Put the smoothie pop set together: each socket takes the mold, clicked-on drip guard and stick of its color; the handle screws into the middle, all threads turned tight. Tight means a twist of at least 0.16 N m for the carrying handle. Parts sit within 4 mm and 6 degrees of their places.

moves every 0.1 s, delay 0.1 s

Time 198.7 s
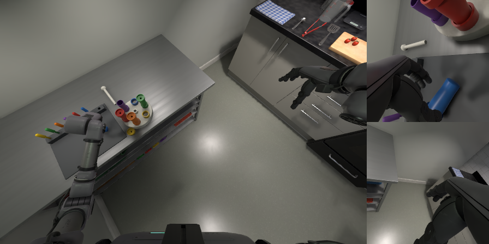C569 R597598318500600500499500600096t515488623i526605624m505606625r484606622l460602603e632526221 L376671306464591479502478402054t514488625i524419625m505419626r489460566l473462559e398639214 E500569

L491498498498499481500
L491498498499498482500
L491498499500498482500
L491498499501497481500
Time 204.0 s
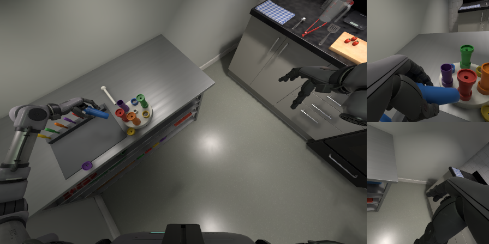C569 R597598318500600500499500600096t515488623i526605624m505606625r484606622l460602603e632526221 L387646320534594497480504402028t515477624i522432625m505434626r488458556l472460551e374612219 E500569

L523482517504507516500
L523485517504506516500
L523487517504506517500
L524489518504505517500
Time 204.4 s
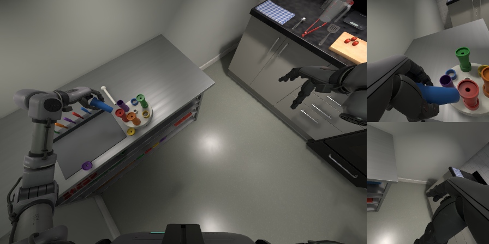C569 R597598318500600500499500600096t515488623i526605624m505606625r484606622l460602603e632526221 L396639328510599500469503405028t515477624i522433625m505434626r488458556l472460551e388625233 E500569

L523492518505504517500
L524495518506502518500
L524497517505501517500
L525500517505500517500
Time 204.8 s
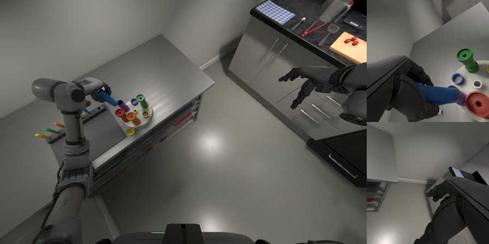C569 R597598318500600500499500600096t515488623i526605624m505606625r484606622l460602603e632526221 L405636336485599508464502407028t515477624i522433625m505434626r488458556l472460551e412635247 E500569

L524503518505499518500
L525506518506497518500
L524509518506496517500
L524516518505494517500
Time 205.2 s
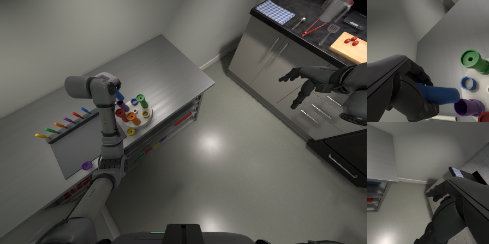C569 R597598318500600500499500600096t515488623i526605624m505606625r484606622l460602603e632526221 L414636344461591514467500406028t515477624i522433625m505434626r488458556l472460551e440639253 E500569

L523522518505494516500
L517532513504496512500
L509539507503498507500
L504534503
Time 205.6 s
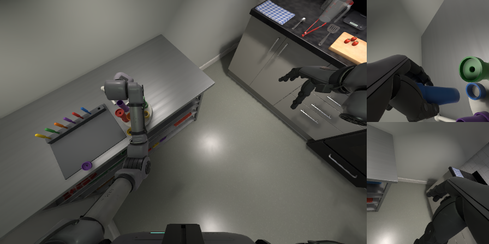C569 R597598318500600500499500600096t515488623i526605624m505606625r484606622l460602603e632526221 L422647351443580515474500403028t515477624i522432625m505434626r488458556l472460551e455641249 E500569

L501523501
L500511500500500500500
hold
hold
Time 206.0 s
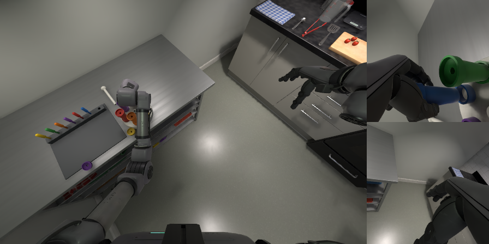C569 R597598318500600500499500600096t515488623i526605624m505606625r484606622l460602603e632526221 L423655351441579516474500403028t515477624i522432625m505434626r488458556l472460551e456642247 E500569

hold
L499501500
L499502500500500498500
L498504500499500497500
L498505500499500496500
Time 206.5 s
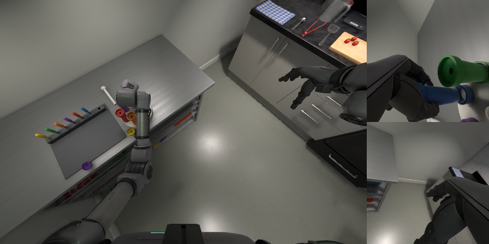C569 R597598318500600500499500600096t515488623i526605624m505606625r484606622l460602603e632526221 L422656351443581515474500403028t515477624i522432625m505434626r488458556l472460551e455642247 E500569

L498505501499500496500
L498505500499500497500t503480495m500509497r500499500l500499500
L499505500
L500506500500500499500
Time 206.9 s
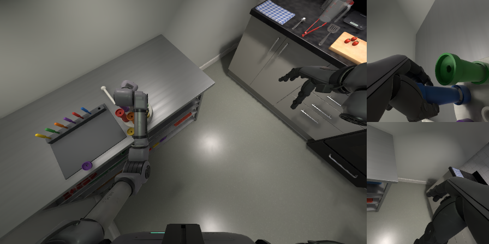C569 R597598318500600500499500600096t515488623i526605624m505606625r484606622l460602603e632526221 L422658351447584514474500403028t516477625i522432625m505434626r488457556l472460551e453642247 E500569

L500506500
L500506500
L500506500
L500505500
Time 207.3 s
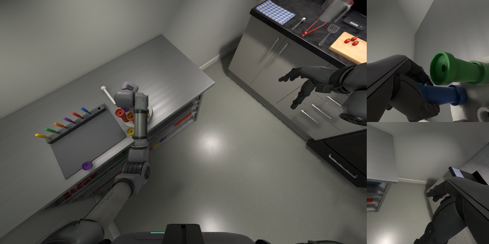C569 R597598318500600500499500600096t515488623i526605624m505606625r484606622l460602603e632526221 L422661351447584514474501403028t516477625i522432625m505435626r488457556l472460551e452643247 E500569

L500505500
L500506500
L500506500
L500506500
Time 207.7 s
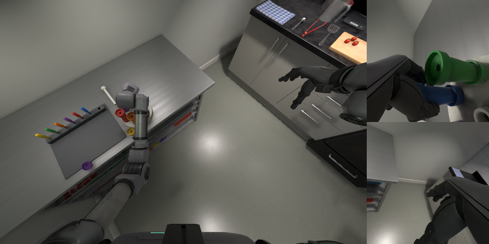C569 R597598318500600500499500600096t515488623i526605624m505606625r484606622l460602603e632526221 L422663351447584514474501403028t516477625i522432625m505435626r488457556l472460551e452643246 E500569

L500506500
L500505500
hold
L500500500
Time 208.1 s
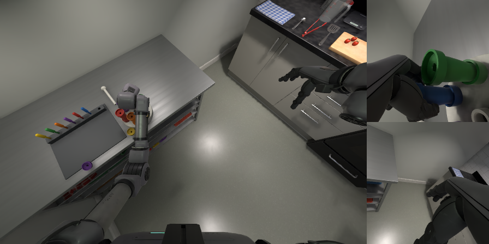C569 R597598318500600500499500600096t515488623i526605624m505606625r484606622l460602603e632526221 L422664352447584515474501403028t515477624i522433625m505435626r488457556l472460551e452643246 E500569

hold
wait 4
L500500500t501487497i500506498m500506498
Lt500497500i500501500m500501500
Lt500501500i500499500m500499500
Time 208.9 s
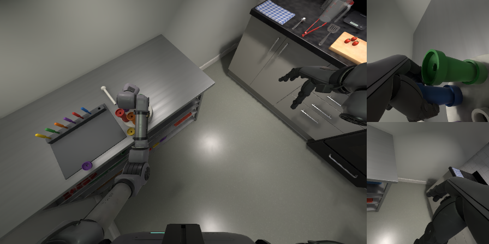C569 R597598318500600500499500600096t515488623i526605624m505606625r484606622l460602603e632526221 L422664351447584514474500403029t515477625i522432625m505434626r488457556l472460551e452643246 E500569

hold
Lt500501500i500499500m500499500
Li500499500m500499500
Lt500503500i500496500m500496500
Lt500506499i501493500m500491499r500502504l500501503
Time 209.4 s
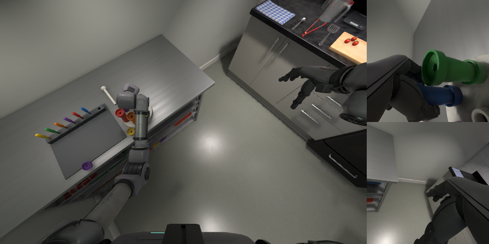C569 R597598318500600500499500600096t515488623i526605624m505606625r484606622l460602603e632526221 L422664351447584514474501403034t515480625i523430625m505432626r488457556l472460551e452643246 E500569

Lt500507499i501492500m500490499r500501505l500501504
Lt500503500r500501505l500501504
Lr500501505l500501504
Lr500501505l500501504 E498499
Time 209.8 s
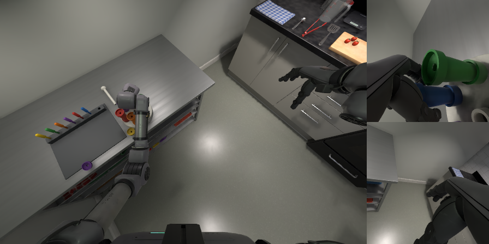C569 R597598318500600500499500600096t515488623i526605624m505606625r484606622l460602603e632526221 L422664351447584514474501403048t515485624i523422625m505422625r489459562l473461556e452643246 E500569

Lr500501504l500501503 E485499
Ll500501502 E462497
E431495
E400493
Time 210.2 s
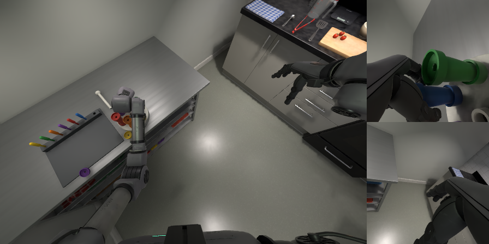C569 R592598323500600500493500600096t515488623i526605624m505606625r484606622l460602603e632526228 L415664347447584512480501402048t515485625i523422625m505422625r489460566l473462559e452643243 E493568

E374492
E356491
E343490
E340489
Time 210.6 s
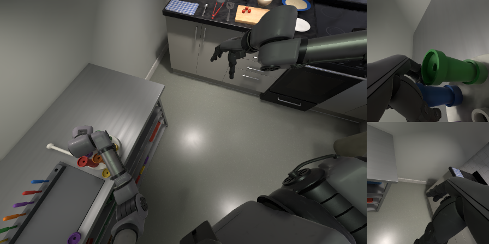C567 R541597355500600500448500586096t515488623i526605624m505606625r484606622l460602603e620525289 L373663295447584486527501404048t515485625i523422625m505422625r489460566l473462559e453642220 E459566

E347489
E363491
E387493
E418495
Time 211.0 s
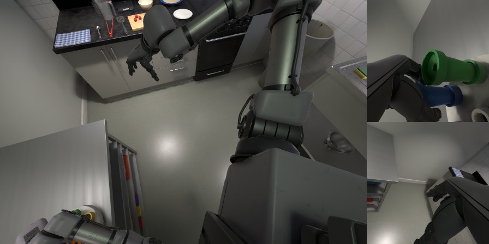C565 R460598354500600500407500536096t515488623i526605624m505606625r484606622l460602603e563526350 L363664204467584457580501440048t515485625i523422625m505422625r489460566l473462559e472643193 E424564

E451497
hold
hold
hold
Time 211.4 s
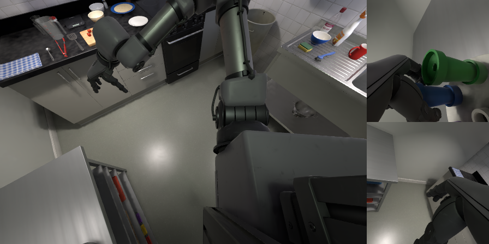C563 R425599337500600500400500508096t515488623i526605624m505606625r484606622l460602603e525527362 L375665166481584449594501465048t515485625i523422625m505422625r489460566l473462559e483644186 E414563

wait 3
E501500
E510500
E527501
E549501
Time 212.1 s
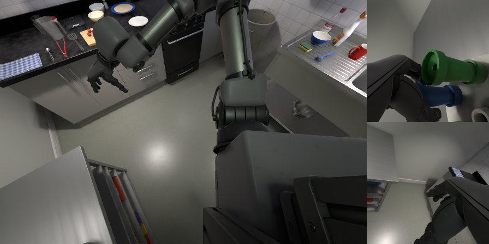C563 R425599337500600500400500508096t515488623i526605624m505606625r484606622l460602603e525527362 L375665166481584449594501465048t515485625i523422625m505422625r489460566l473462559e483644186 E416563

E573502
E597503
E619505
E639506
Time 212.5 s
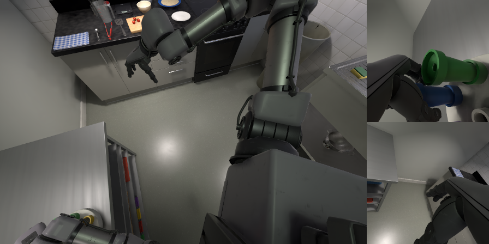C564 R459599353500600500406500535096t515488623i526605624m505606625r484606622l460602603e561527351 L363665202467584456581501441048t515485625i523422625m505422625r489460566l473462559e473643192 E434564

E655506
E666506
E676506
E682507
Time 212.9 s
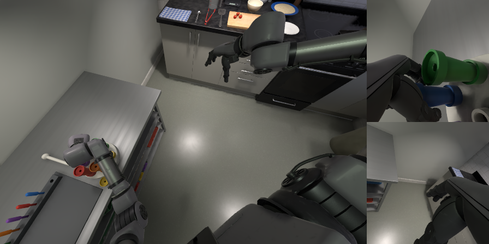C565 R538598355500600500446500584096t515488623i526605624m505606625r484606622l460602603e619526292 L372664290448584484530501405048t515485625i523422625m505422625r489460566l473462559e454643217 E472565

E683507
E679507
E671506
E662506
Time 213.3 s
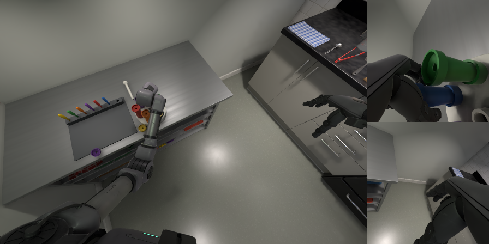C567 R612598293500600500521500598096t515488623i526605624m505606625r484606622l460602603e624526191 L448664365452584526454501411048t515485625i523422625m505422625r489460566l473462559e455642255 E523567

E647505
E630505
E608504
E585503
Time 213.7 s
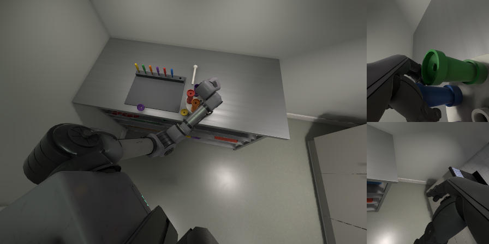C568 R625596215500600500576500565096t515488623i526605624m505606625r484606622l460602603e573524126 L539662371477584550409501458048t515485625i523422625m505422625r489460566l473462559e477641280 E557568

E560502
hold
hold
hold
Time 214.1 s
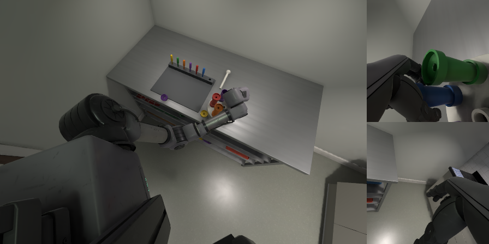C569 R613597176500600500593500538096t515488623i526605624m505606625r484606622l460602603e536525109 L581662352494584554401501488048t515485625i523422625m505422625r489460566l473462559e494641285 E568569

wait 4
Lt500502500i500498500m500498500
Lt500505500i500495500m500495500
Lt500507500i501493500m500493500
Lt500505500
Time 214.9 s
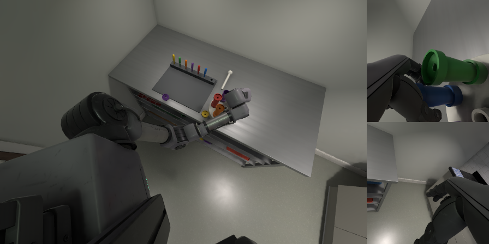C569 R612597175500600500593500536096t515488623i526605624m505606625r484606622l460602603e534525108 L583662351495584554400501490057t515489625i524417625m505417625r489460566l473462559e495641285 E569569

hold
hold
L500498499
L500492496
L501485492
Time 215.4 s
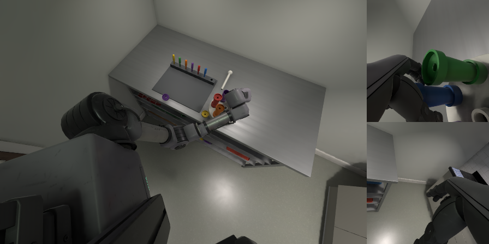C569 R612597175500600500593500536096t515488623i526605624m505606625r484606622l460602603e534525108 L583662350495584554400501490062t515491625i524415625m505415625r489460566l473462559e495641285 E569569

L501481489
L500476488
L497469489499498500500
L492465493498496500500
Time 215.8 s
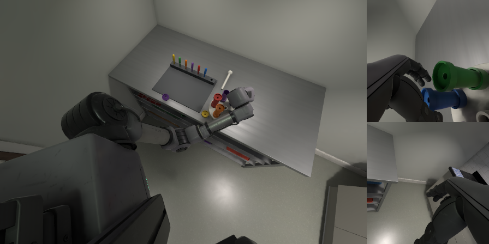C569 R612597175500600500593500536096t515488623i526605624m505606625r484606622l460602603e534525108 L583653346495584554400501490062t515491625i524415625m505414625r489460566l473462559e498640281 E569569

L480473504495491499500
L468486513492486498500
L463494516492484498500
L464497516492483498500
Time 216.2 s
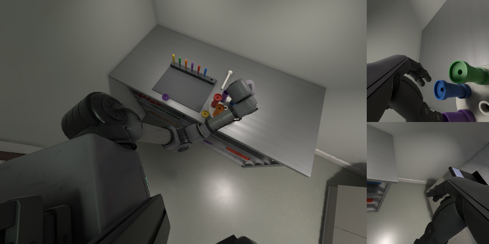C569 R612597175500600500593500536096t515488623i526605624m505606625r484606622l460602603e534525108 L572643348490588546403502475062t515491625i524415625m505414625r489460566l473462559e496641285 E569569

L464499515493483498500
L465500514493483498500
L465501513493482497500
L465501513494482497500
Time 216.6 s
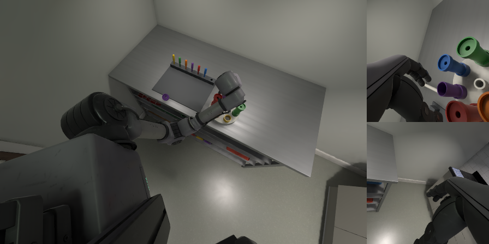C569 R612597174500600500593500536096t515488623i526605624m505606625r484606622l460602603e534525108 L557643353483593532413501451062t515491625i524415625m505414625r489460566l473462559e487644294 E569569

L465501512495483497500
L466502512496483497500
L466503512496482496500
L466504511496482496500
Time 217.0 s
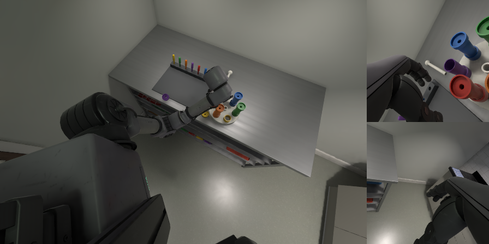C569 R612597175500600500593500536096t515488623i526605624m505606625r484606622l460602603e534525108 L542644358482596520429501430062t515491625i524415625m505414625r489460566l473462559e474645303 E569569

L466504510497482496500
L465504510498482496500
L466505509499482495500
L467506508499482495500
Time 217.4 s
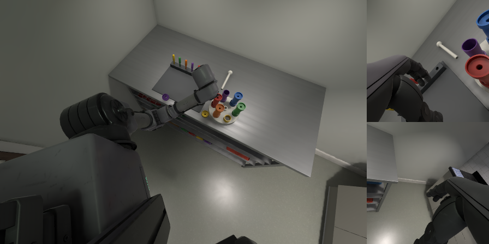C569 R612597174500600500593500536096t515488623i526605624m505606625r484606622l460602603e534525108 L527645363484598512451502413062t515491625i524415625m505414625r489460566l473462559e458644312 E569569

L468506507499483495500
L467507507500483495500
L467508506501482494500
L468509505501482494500
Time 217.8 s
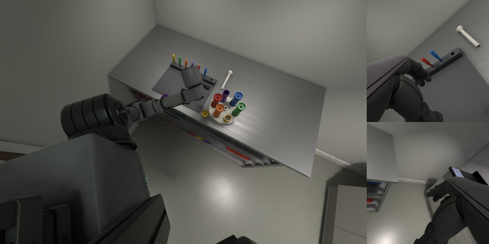C569 R612597175500600500593500536096t515488623i526605624m505606625r484606622l460602603e534525108 L512649366489599508475505403062t515491625i524415625m505414625r489460566l473462559e438639321 E569569

L468510504501482494500
L469510503502483493500
L470511502503483493500
L470512502503483493500
